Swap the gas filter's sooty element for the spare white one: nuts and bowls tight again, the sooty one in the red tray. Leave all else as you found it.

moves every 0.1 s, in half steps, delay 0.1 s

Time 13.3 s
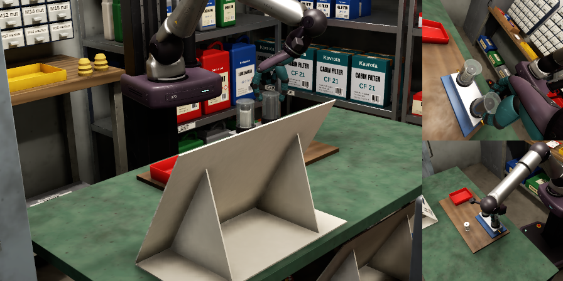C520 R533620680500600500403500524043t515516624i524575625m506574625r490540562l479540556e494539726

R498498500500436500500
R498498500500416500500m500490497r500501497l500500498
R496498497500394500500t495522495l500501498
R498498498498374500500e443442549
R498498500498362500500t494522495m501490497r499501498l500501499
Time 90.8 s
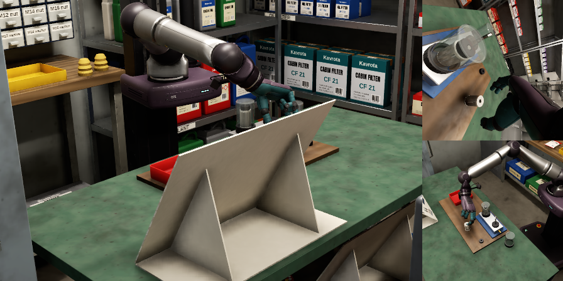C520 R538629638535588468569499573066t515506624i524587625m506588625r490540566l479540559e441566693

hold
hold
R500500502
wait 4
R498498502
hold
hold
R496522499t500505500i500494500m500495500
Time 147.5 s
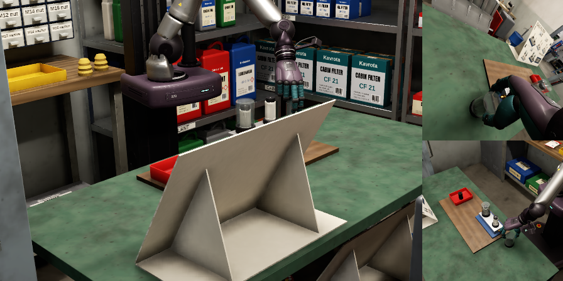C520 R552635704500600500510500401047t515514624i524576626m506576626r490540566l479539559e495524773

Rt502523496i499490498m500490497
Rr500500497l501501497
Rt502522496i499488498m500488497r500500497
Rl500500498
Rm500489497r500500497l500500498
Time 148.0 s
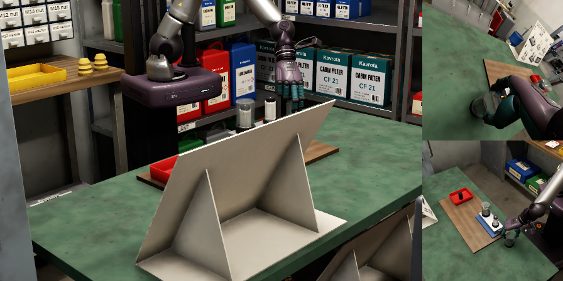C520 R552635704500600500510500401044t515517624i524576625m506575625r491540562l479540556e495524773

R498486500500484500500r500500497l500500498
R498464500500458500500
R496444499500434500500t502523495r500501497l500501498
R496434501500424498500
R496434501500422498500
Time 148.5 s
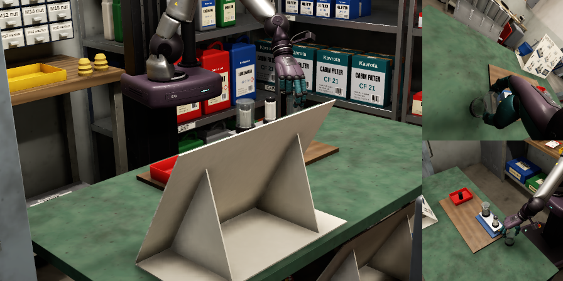C520 R552629704499600501534501406043t515517624i524575625m506575625r491540558l479540553e489521771

R498434500498424498500r499501499l500501499
R498436500498426500500
R498436500498428500500
R498438500498430500500r500502499l500500499
R498438500500428498500
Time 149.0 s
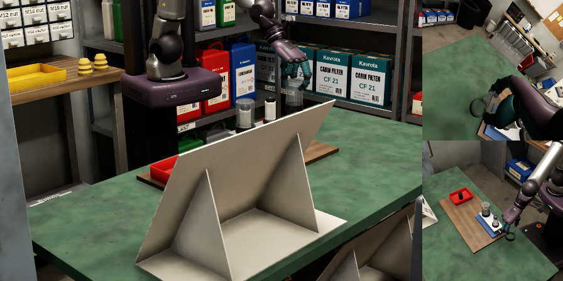C520 R552617704499600500577501436043t515517624i524575625m506575625r490541557l478542552e470516761

R498434500500424498500
R498430500500418498500
R496426497500408498500
R490424490502394498500
R478426476502380498500
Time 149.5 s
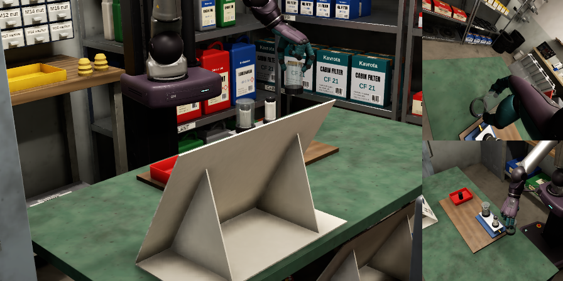C520 R552603703499600499599501488043t515517624i524575625m506575625r490543556l478542551e461515754

R463438457504372499500
R446456440504370499500
R429478421504370501500
R418494411502372500500
R418504411502382500500
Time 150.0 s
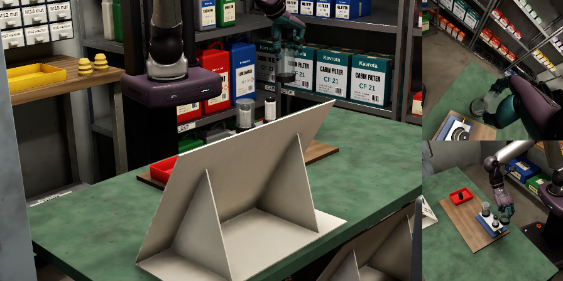C520 R543593693500600499571501571043t515517624i524575625m506575625r490543556l478542551e461523732

R430512425502396502500
R452524449501418504500
R474528475501442504500
R490522490501468504500
hold
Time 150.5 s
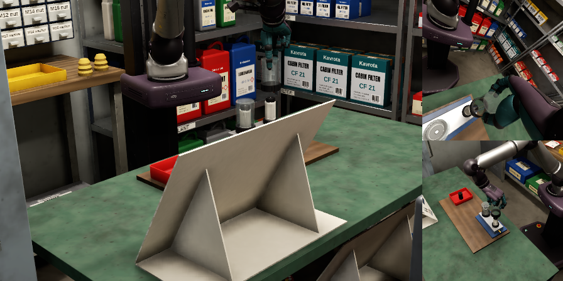C520 R533596680501600500516500599043t515517624i524575625m506575625r490543556l478542551e467537713

hold
hold
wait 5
R497498504
hold
R497498504
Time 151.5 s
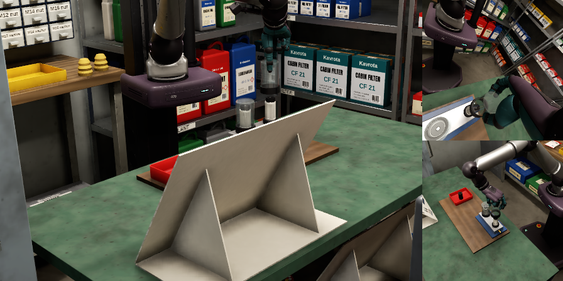C520 R532597680500600500512500599043t515517624i524575625m506575625r490543556l478542551e469539712

hold
hold
R498522502
R500548502
R500572502
R500584502
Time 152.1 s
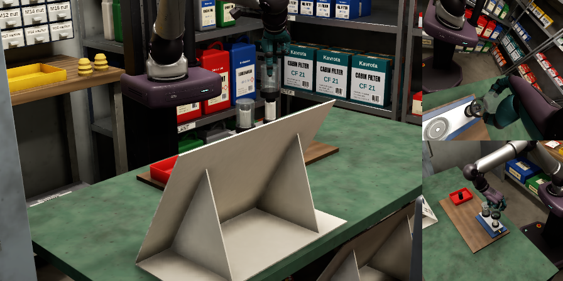C520 R533602681500600500512500599043t515517624i524575625m506575625r490543556l478542551e469539712

R500582502
R498572502
R498552502
R498532502500496500500
R498516502500476500500
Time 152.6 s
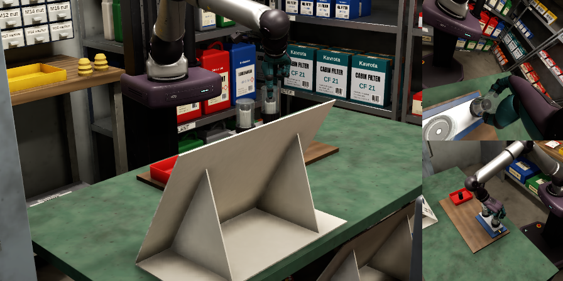C520 R533617681500600500512500599043t515517624i524575625m506575625r490543556l478542551e469543708

R497508504500454500500
R500504502500438500500
R500502502500434500500
R497500504500450500500
Rt497523495i499488498m501491498
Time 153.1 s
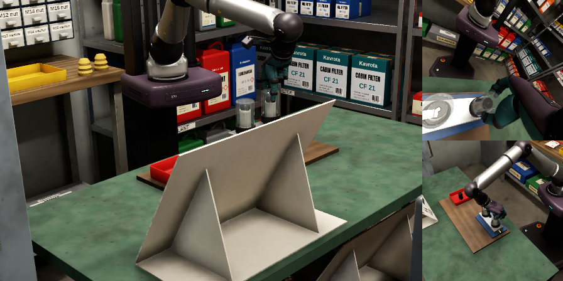C520 R533619681500600500478500598043t519516624i523576625m505574625r490543556l478542551e474547706

hold
Rt492523495
hold
Rt491523495
R494500501500508500500
R494500499500526500500t490523495
R494500499500550500500
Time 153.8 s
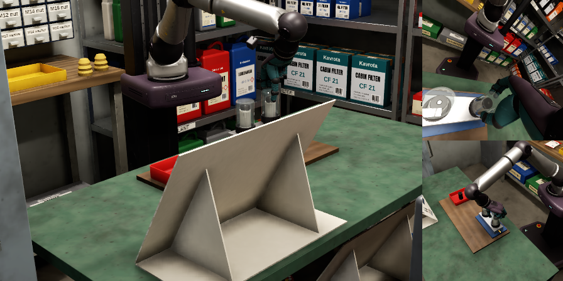C520 R533619681500600500473500596043t520516624i523576625m506573625r490543556l478542551e476548706

R496500499500572500500t491523495
R498500500500594500500
R500500500500616498500
R500500500500632498500t502522495m500488497
R500500498500642498500t504522496i498490498
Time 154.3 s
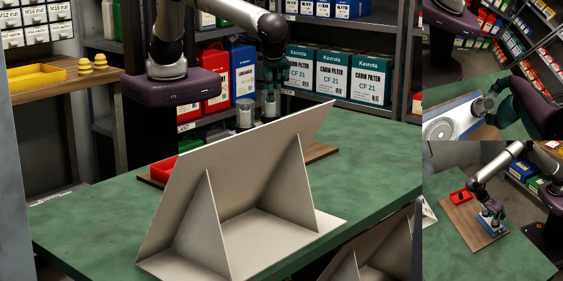C520 R532619681499600500525501597043t509517624i524575625m507576625r490543556l478542551e466542709

R500500498500646498500
R498500498500646500500t505522495
R498500498498646500500
R496500497498644500500
R494500497498636498500t504523495m499489497
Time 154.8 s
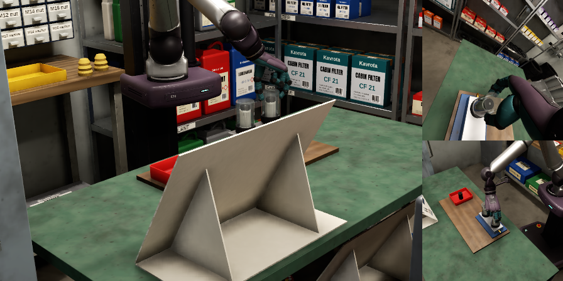C520 R533619681499600501596501529044t511516624i524574625m508576625r490543556l478542551e456526727

R494500499498620500500
R494500499498606500500t505523495
R494500499498594500500
R494500499498582500500
R496500501498572500500
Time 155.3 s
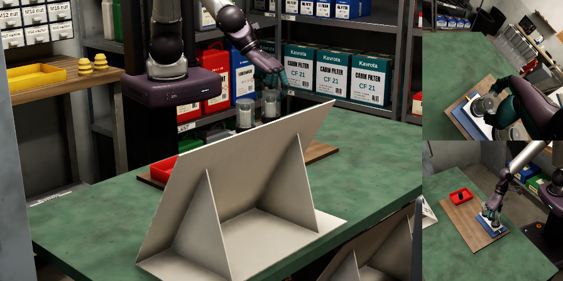C520 R533619680500600501584501446044t514517624i524575625m507576625r490543556l478542551e461517748

R496500501498566500500
R496500501500564502500
R496500501500566502500
R496500501500570502500e562510549
R496500501500574502500
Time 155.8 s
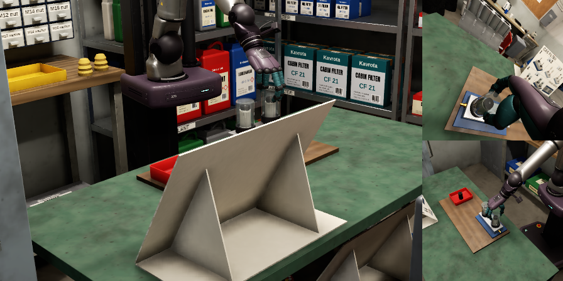C520 R532619680501600501548500412044t514517624i524576625m507576625r490543556l478542551e472516760

R496500501499582504500t503522496i498488498m499488497
R496500499499600504500
R496500501499622504500
R496500501497636504500
R496500501499644504500
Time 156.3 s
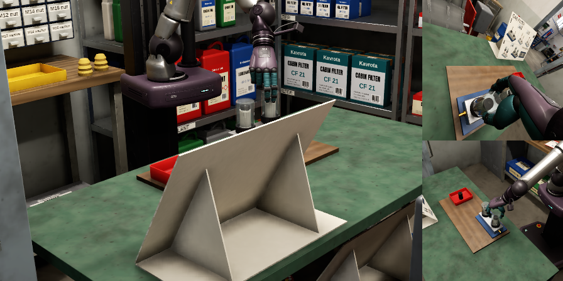C520 R532619680501600501486501401044t516516624i524575625m506575625r490543556l478542551e488521769

R497500504499646504500
R497500504502646502500
R497500504502644502500
R499500504502644502500
R499500504504644503500i499490498m500491498
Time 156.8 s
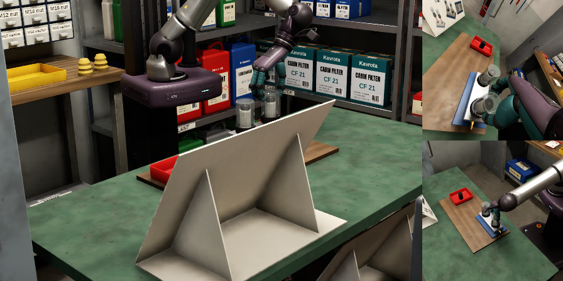C520 R532619681501600499408501461044t515515624i523574625m506574625r490543556l478542551e512537765

R500500502504634501500
R500500502504594501500
R498500502504550501500
hold
hold
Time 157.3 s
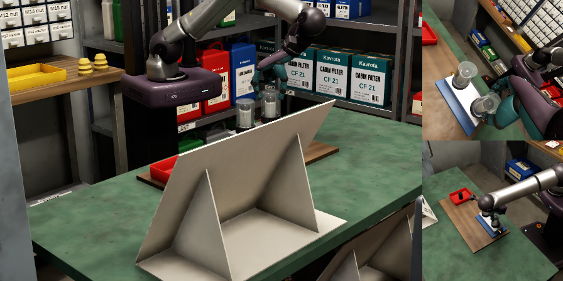C520 R532619681500600499408500540044t514516624i524574625m506575625r490543556l478542551e520549750

hold
hold
R498500500500502500500t501511499i499495500m500495499
Rt500499500i500501500m500501500
R498500500500488500500t500498500i500502500m500502500
R498500500500466500500t500496500i500504500m500504500
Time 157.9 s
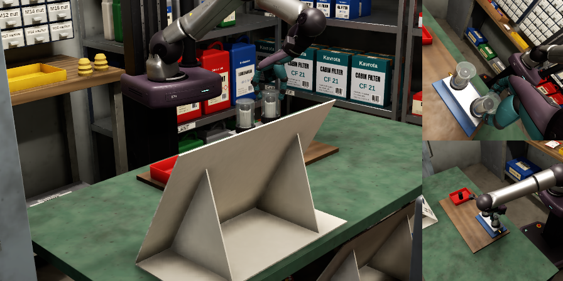C520 R532619681500600500410500543045t514515624i524575626m506576625r490543556l478542551e520550749

R498500500500426500500t501494500i500507500m500507500r500498502l500499502
R498498502500392500500t501496500r500499504l500499503
R498496502500370500500t501499500m500503500r500497504l501497504
R498496502500360500500t500501500i500501500r500499506l501499505
R498498502500358502500r500499503
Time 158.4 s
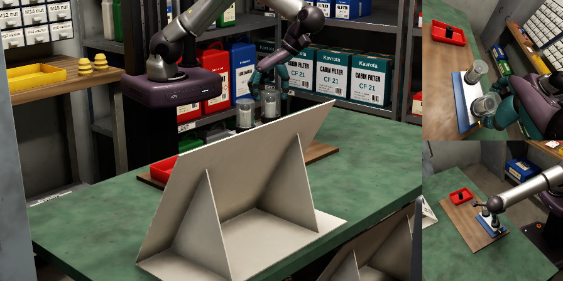C520 R532619680501600500400501491058t515510624i524583625m506583625r490541559l478540554e517543759

R498498502498356502500r500500502l500500503
R498498502498356500500r500500502
R497498504498356500500l500500502
R499500504498358500500r500500502
R499500504498362500500r500500502
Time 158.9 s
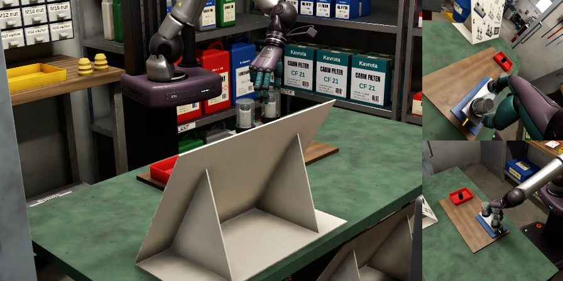C520 R532619680500600501455501411057t515510624i524583625m506583625r490540564l478539558e497526770

R499498504498380498500
R498496502498402498500
R498494502496420497500
R496494499496428497500
R496494499498432498500
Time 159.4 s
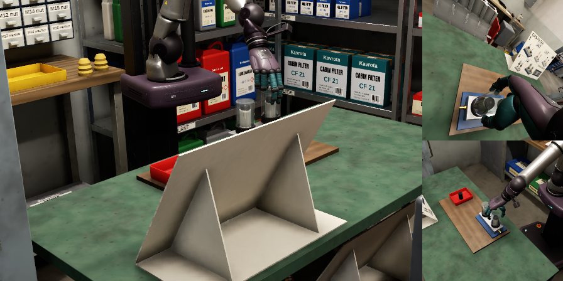C520 R533620681499600501535501406057t515510624i524583625m506583625r490540566l478539559e476517763

R496494497498434498500e447496454
R496496499500436498500
R498496500498436498500
R498496500500430498500
R498496500500416498500
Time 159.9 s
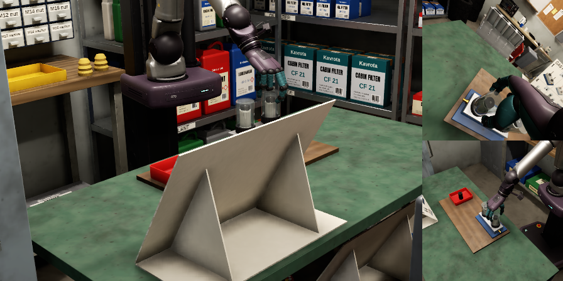C520 R532620681499600500574501432057t515510624i524583625m506583625r490540566l478539559e465516753

R498496500500402498500
R498496500500386498500
R500496500501372496500e482544393
R498496500501362496500
R496498499500358498500
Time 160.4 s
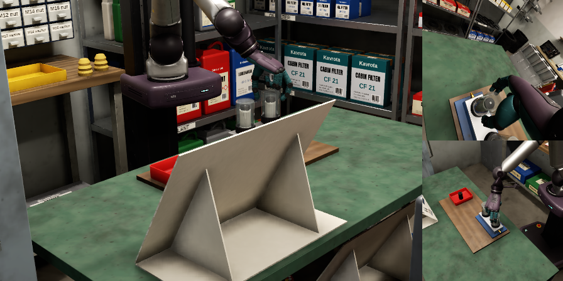C520 R533619681499600500600501497057t515510624i524583625m506583625r490540566l478539559e458521736

R494500499500356500500
R494502501502358500500
R496502499502390502500
R494502499502434502500
hold
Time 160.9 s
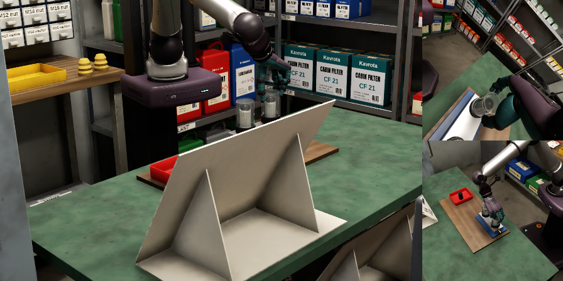C520 R533619681501600499559500581057t515510624i524583625m506583625r490540566l478539559e462535715

hold
hold
hold
R500500502500496500500t500505500i500495500m500495500
R500498502500494500500
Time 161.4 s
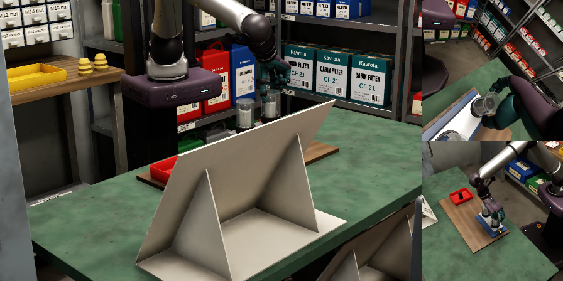C520 R532619680500600500548500588057t515510624i524583625m506583625r490540566l478539559e464537713

Rt500505500i500495500m500495500
Rt500504500i500495500m500495500
Rt500504500i500495500m500495500
R498500502500506500500t500499500i500498500m500500499
R498500502500542500500t500508499i499497499m500496498r500500499
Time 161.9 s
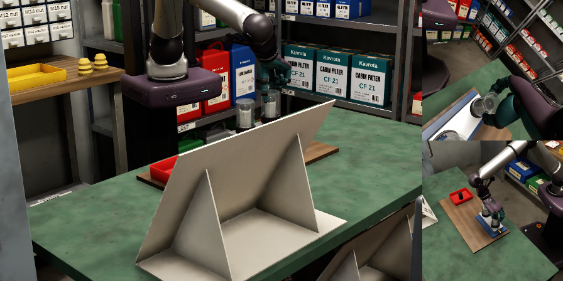C520 R533619681500600500546500589046t515515625i524576626m506577626r490540566l478539559e464538713

R496500499500584500500t501516498i499493499m500493498r500500497l501500497
R496498499500616500500t502523495i499490498m500489497
R496498499500630500500m500490498r500500497
R498498502500636500500t503522495i499488498m500488497r500500497l501500498
R498498502498638500500l500500498
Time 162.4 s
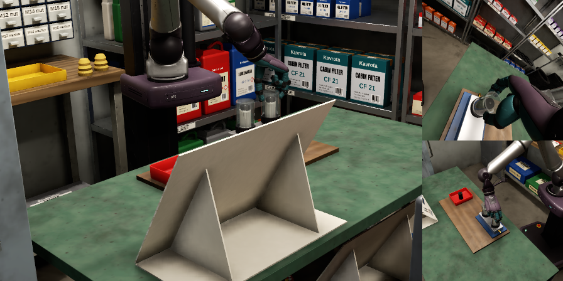C520 R532619681499600500590500543043t514517624i524575625m507576625r490540562l479539556e458529722

R496498501498638500500r500500497l500500498
R496498501498632500500i498489498r500500497l500500498
R496498501498614498500
R496498501498592498500r500501498l500501498
R496498501498576500500
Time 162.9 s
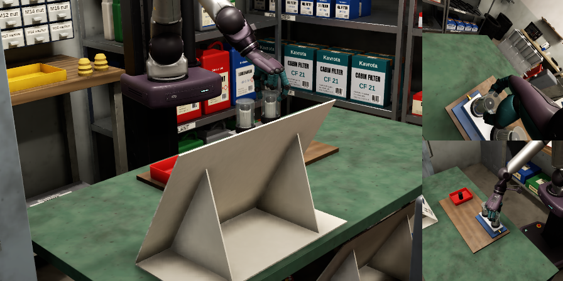C520 R533620681499600501589501455043t515517624i524575625m507576625r491540558l479540553e460518745

R496498501498570500500
R498498502498566500500i498488498r499501499l500501499
R498498502500566500500e552500554
R498498502500564500500
R498498502500564502500r500501499l500501499e553506546
